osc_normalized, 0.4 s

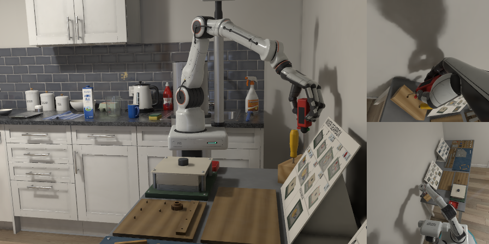R 536 452 235, 12 -4 -99, 56 83 4, 33, tips 35 41 176, 29 98 179, 5 93 177, -18 89 173, -39 124 156. Base. Camera 1970 42 471, -98 -4 -17, -4 100 -2

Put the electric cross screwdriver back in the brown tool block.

[0.011, -0.001, -0.046, -0.022, -0.040, 0.135, 0.73, 0.000, 0.000, 0.000, 0.000, 0.000, 0.000, 0.000, 0.000, 0.000, 0.000, 0.000, 0.000, 0.000, 0.000, 0.000, 0.000, 0.000, 0.000]
